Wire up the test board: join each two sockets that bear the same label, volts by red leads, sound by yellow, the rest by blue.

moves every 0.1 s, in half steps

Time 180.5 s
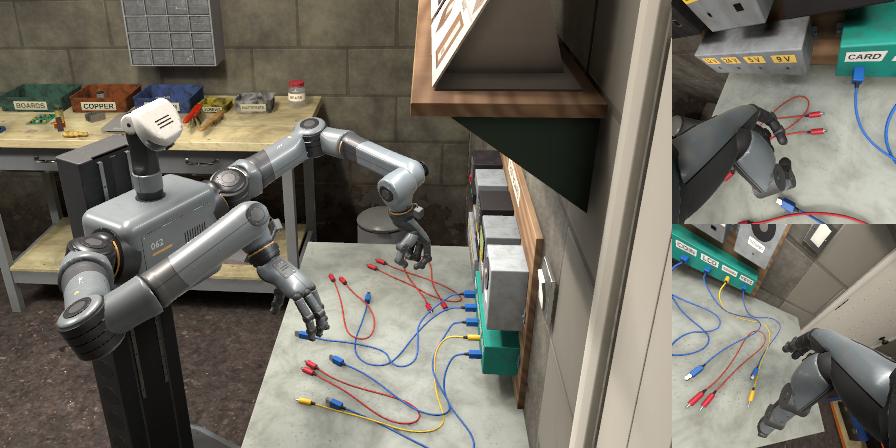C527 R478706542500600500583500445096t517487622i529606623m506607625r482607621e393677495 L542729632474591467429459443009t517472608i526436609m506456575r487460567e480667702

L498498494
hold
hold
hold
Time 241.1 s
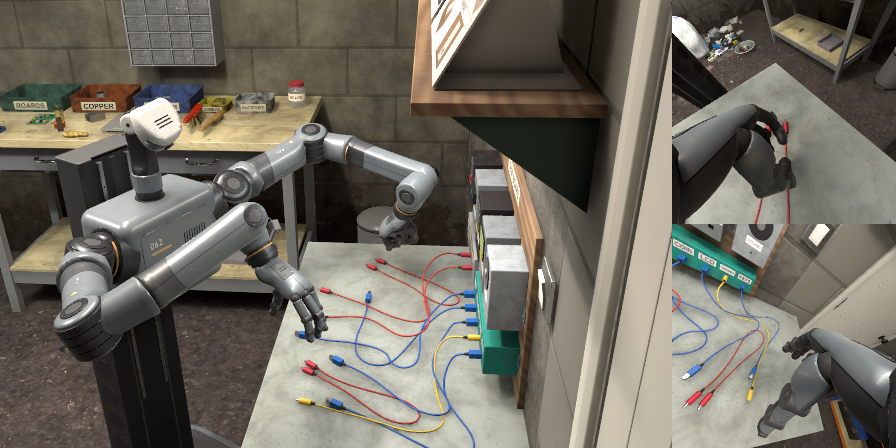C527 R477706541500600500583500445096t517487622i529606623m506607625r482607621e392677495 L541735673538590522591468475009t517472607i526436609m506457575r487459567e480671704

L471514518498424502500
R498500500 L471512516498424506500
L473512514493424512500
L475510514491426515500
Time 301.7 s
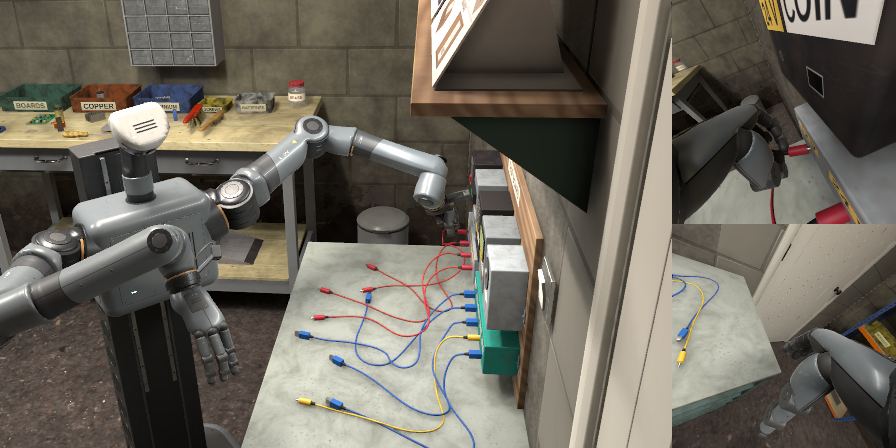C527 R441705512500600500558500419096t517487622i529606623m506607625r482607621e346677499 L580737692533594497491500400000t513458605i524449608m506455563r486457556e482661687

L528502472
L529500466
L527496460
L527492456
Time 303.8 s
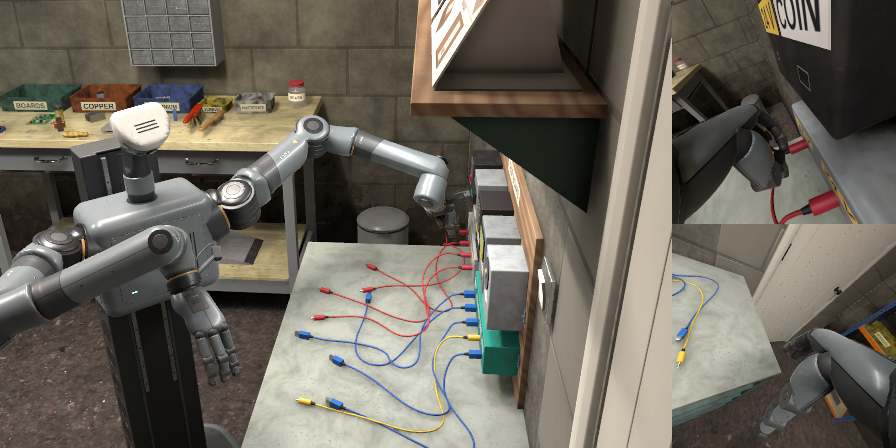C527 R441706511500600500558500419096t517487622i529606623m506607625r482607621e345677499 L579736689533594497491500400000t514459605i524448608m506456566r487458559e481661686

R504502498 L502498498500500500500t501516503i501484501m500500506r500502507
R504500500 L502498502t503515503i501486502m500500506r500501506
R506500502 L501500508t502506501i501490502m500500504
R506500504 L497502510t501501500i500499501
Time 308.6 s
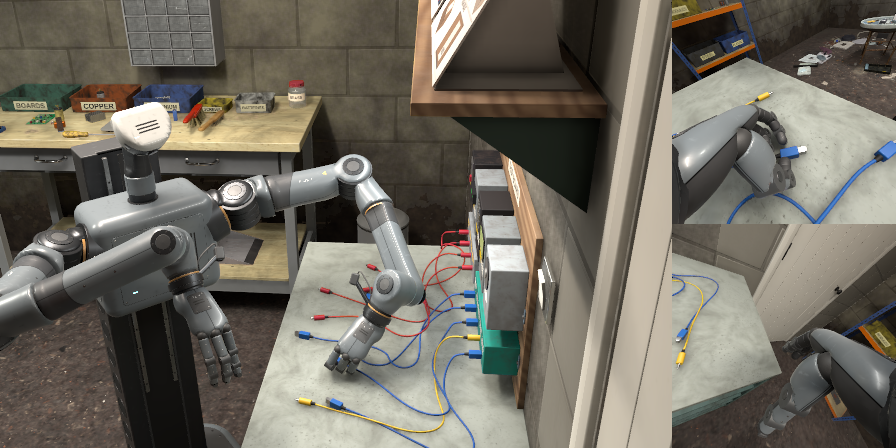C527 R442706511500600500558500418096t517487622i529606623m506607625r482607621e346677499 L499753567472591531550486586009t517471607i526436609m506456575r487460567e508675649

L500510500
L500508500
L500508500
L498508500
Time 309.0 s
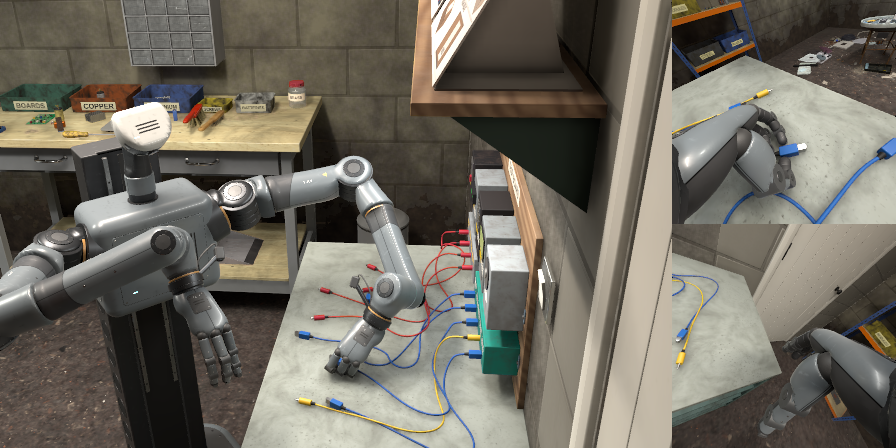C527 R442706511500600500558500418096t517487622i529606623m506607625r482607621e346677499 L499755567472591531550486586009t517471607i526436608m506456575r487460567e508675648

L498510500
L500498502i500499501
L502498502
Li500499501
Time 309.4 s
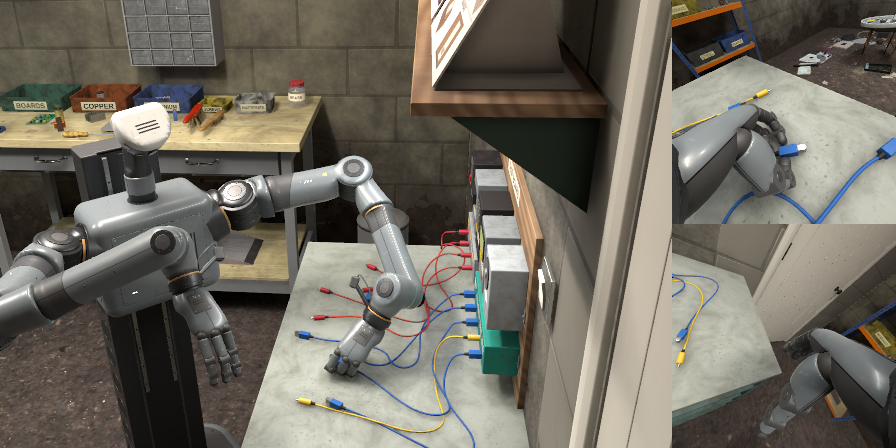C527 R442706511500600500558500418096t517487622i529606623m506607625r482607621e346677499 L499755567472591531550486586009t517471607i526436609m506456575r487460567e508675649

hold
hold
hold
Lt500495500i500505500
hold
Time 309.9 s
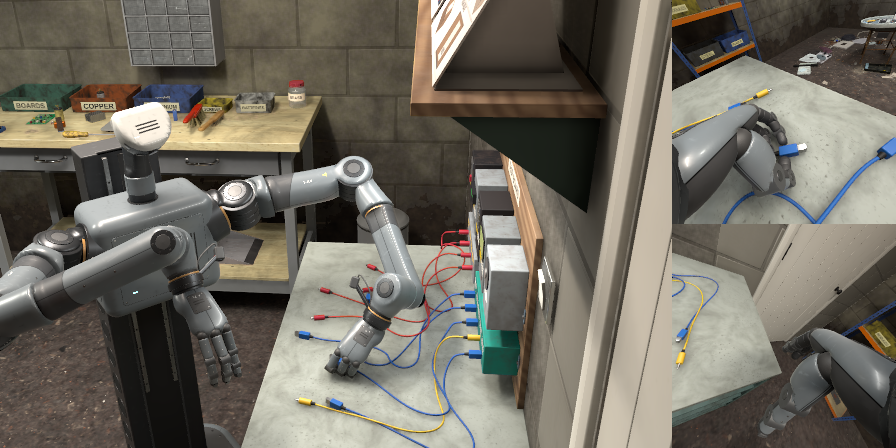C527 R442706511500600500558500418096t517487622i529606623m506607625r482607621e346677499 L499755567472591531550486586007t518470607i525437609m506456575r487460567e508675649

Li500505500
Li500505500
Lt500499499i500503499r500500499
Lt501491495i499510494m500500497r500500497
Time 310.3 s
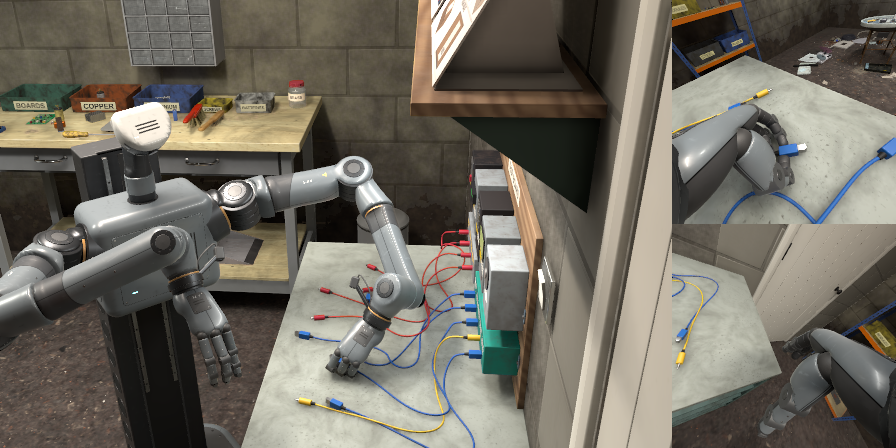C527 R442706511500600500558500418096t517487622i529606623m506607625r482607621e346677499 L499755567472591531550486586002t517468607i525442609m506456575r487459566e508675649

Lt503482491i499517489
Lt502485493i499514491m500500497r500500497
Lt502490496i499511494m500500497r500500497
Lt501492497i499509496m500500497r500500497
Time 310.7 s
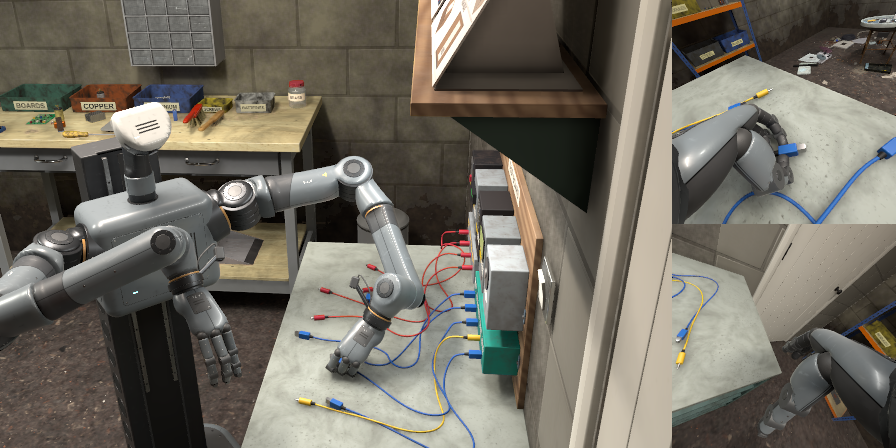C527 R442706511500600500558500418096t517487622i529606623m506607625r482607621e346677499 L499755567472591531550486586001t517466607i525442609m506456571r487459562e508675649

Li499509495m500500497r500500497
Lm500500497r500500497
Lt502492496m500500497
Lm500500497r500499497
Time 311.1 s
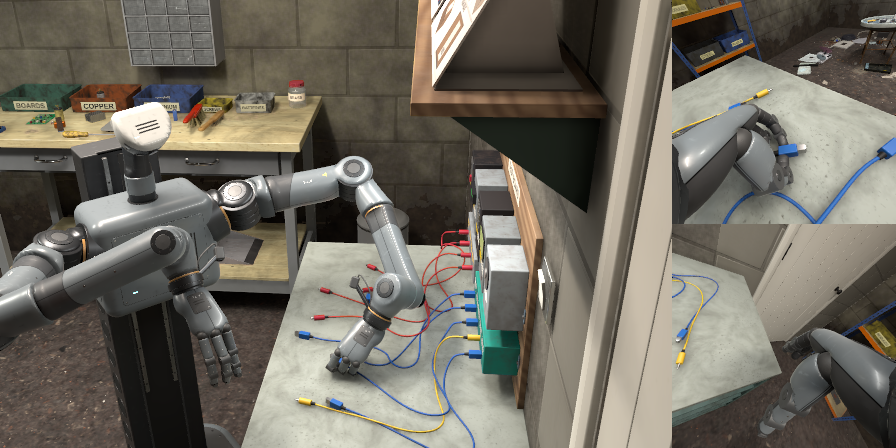C527 R442706511500600500558500418096t517487622i529606623m506607625r482607621e346677499 L499755567472591531550486586001t517467607i525443609m506456567r487459559e508675649

Lm500500497
Lm500500497
Lm500499498r500499499
hold
hold
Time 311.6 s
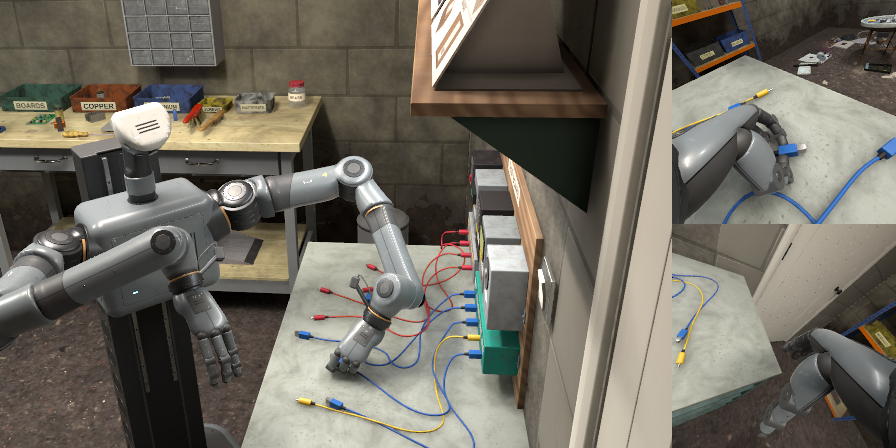C527 R442706511500600500558500418096t517487622i529606623m506607625r482607621e346677499 L499755567472591531550486586001t517467607i525443609m506455564r487458557e508675649

L500468500
L502438504498504496500
L513428519497520480500t502491496i499510494
L525434536494536466500t502488495i499512493
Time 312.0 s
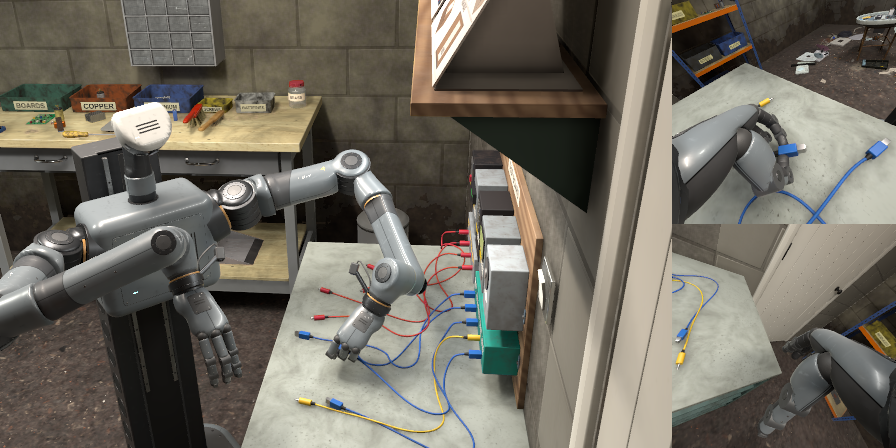C527 R442706511500600500558500418096t517487622i529606623m506607625r482607621e346677499 L501745569480593531554484582001t517467607i525443609m506455563r486458557e507671652

L537450545491548455500t503486494i499513492
L543466549490556451500t503485493i499515491
L545474549488558451500t504483491i499517488
L545476547485558453500t504481490i499519487
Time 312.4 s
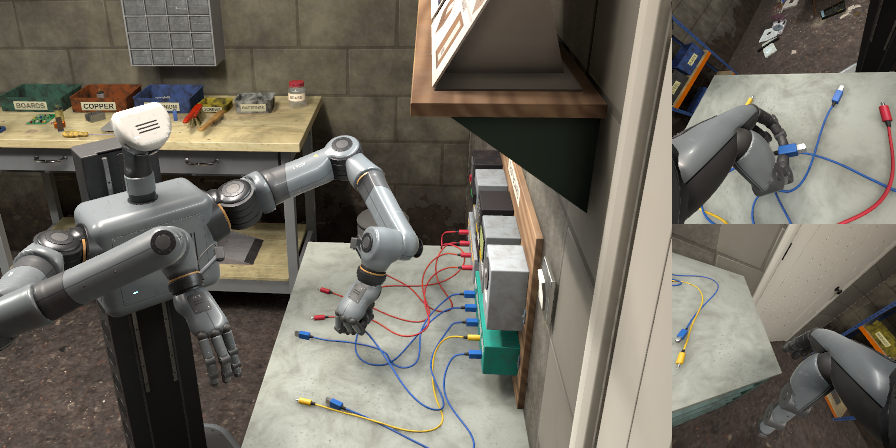C527 R442706511500600500558500418096t517487622i529606623m506607625r482607621e346677499 L511737578525594522574467559001t517466607i525443609m506455563r486458557e502665662

L547474546483560453500
L549472542481560455500
L549470538481560457500t503485493i499515490r500499499
L552470534479560456500t502489495i499511493m500500499
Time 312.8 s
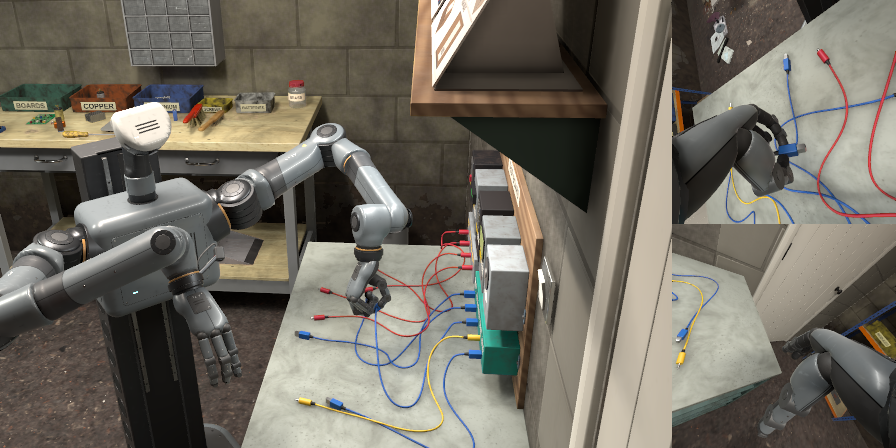C527 R442706511500600500558500419096t517487622i529606623m506607625r482607621e346677499 L521731586556583494579449534001t517466607i525443609m506455563r486458557e492662676

L556468526479560458500t502492496i500509494e443500562
L559466520477560458500
L561462510477560458500
L564460501477560456500t502491496i499510494m500500501
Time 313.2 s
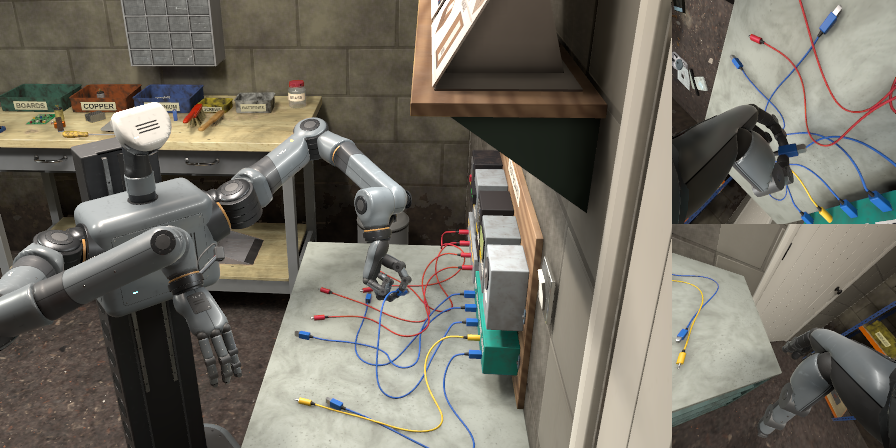C527 R442706511500600500558500419096t517487622i529606623m506607625r482607621e346677499 L536721589566554448567426508001t517467607i525443609m506455563r486457556e481662688

L567458487475558452500
L568454473474556450500r500500501
L569448455472550448500t502488495i499511493
L570448441470544448500t503486494i499513492e533528482
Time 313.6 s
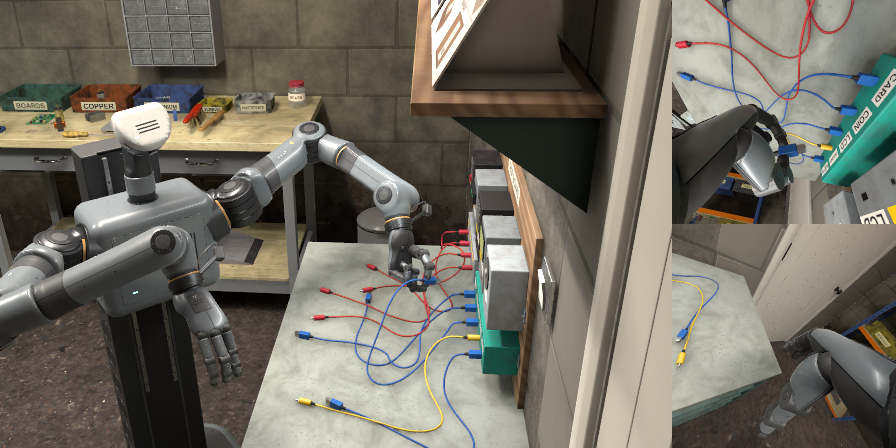C527 R442706511500600500558500419096t517487622i529606623m506607625r482607621e346677499 L550710582551518416538407503001t517467607i525443609m506455563r486457556e481666689

L569466455481526464500t503485493i499515490
L564486475491510483500t504483491i499517488
L545498489t504481490i499518487
L522498496
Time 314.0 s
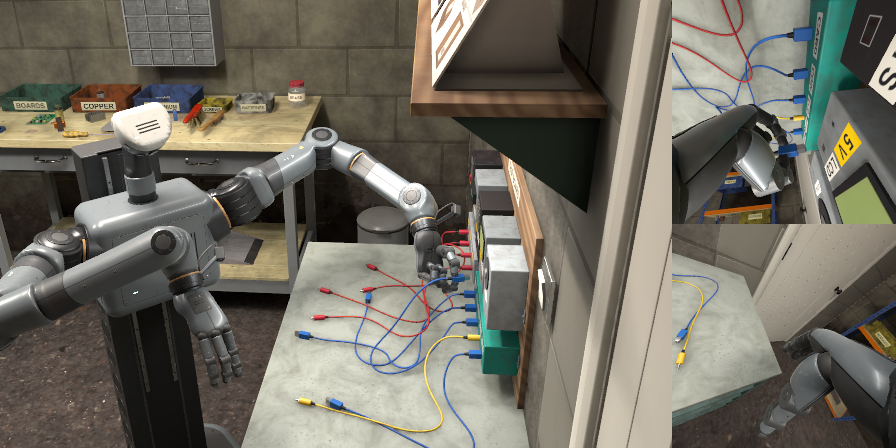C527 R442706511500600500558500418096t517487622i529606623m506607625r482607621e346677499 L562705575542502409523403508001t517466607i525443609m506455563r486457557e488668683

L506498498t504483491i499517488
Lt503487494i499513491m500500499r500500499
Lt502492496i499509494
hold
hold
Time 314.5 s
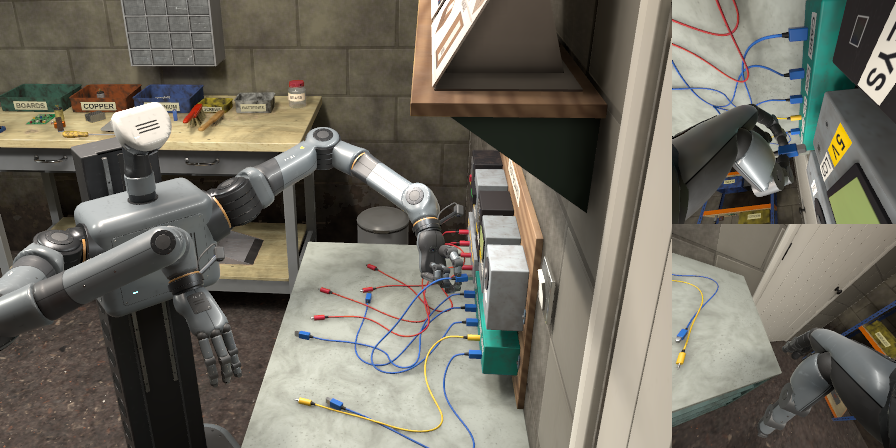C527 R442706511500600500558500418096t517487622i529606623m506607625r482607621e346677499 L564705575542502409523403508001t517467607i525443609m506455563r486457556e488668682

L504498498502500500500
L510498497504500500500
L514498495506500500500
L514498495
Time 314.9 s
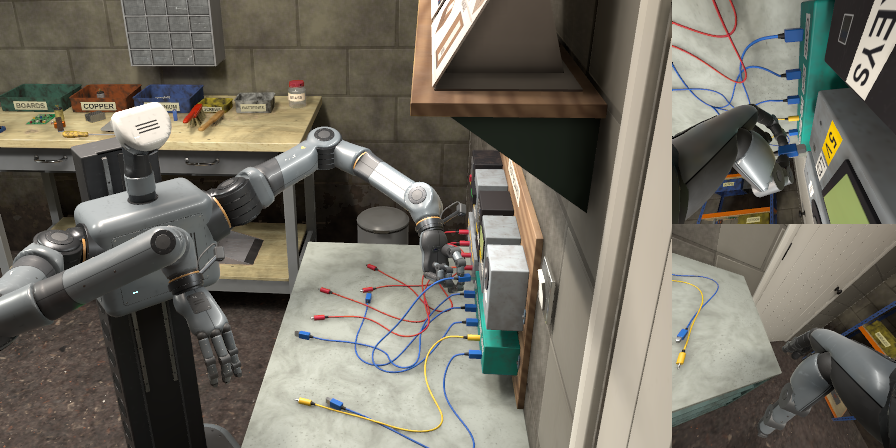C527 R442706511500600500558500419096t517487622i529606623m506607625r482607621e346677499 L566705575542504409523403506001t517467607i525443609m506455563r486457556e490667681

L510500497502500500500
L508500499
L508500499
L506500500
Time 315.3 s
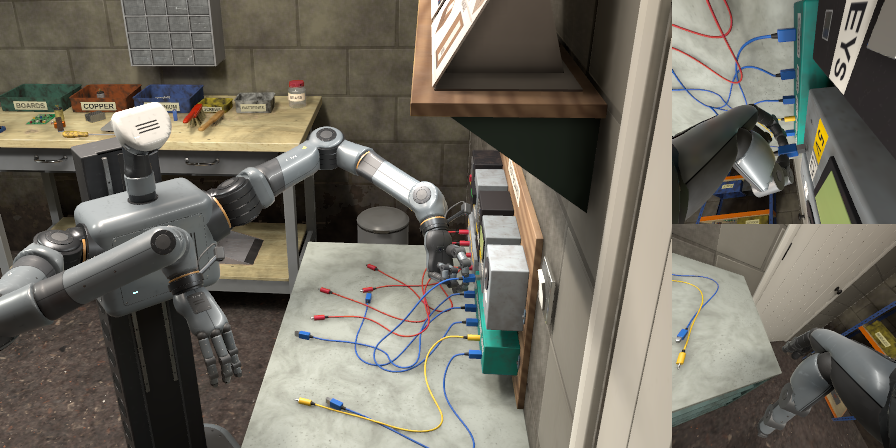C527 R442706511500600500558500419096t517487622i529606623m506607625r482607621e346677499 L568705574542505409523403505001t517467607i525443609m506455563r486457556e491666679

L506500500
hold
L502500500
hold
